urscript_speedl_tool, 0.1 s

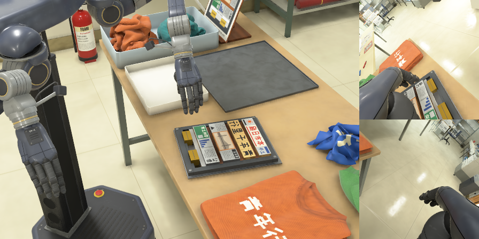R -341 797 857, 0 100 0, 52 0 -86, 96, tips 15 -12 123, 21 106 124, 4 106 125, -13 107 122, -28 104 102. L -20 883 1285, 0 100 0, -20 0 98, 96, tips 16 12 123, 21 -103 125, 4 -106 125, -13 -107 122, -28 -104 102. Base. Camera 1063, -2 60 80, 100 4 0

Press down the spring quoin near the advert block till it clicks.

halt
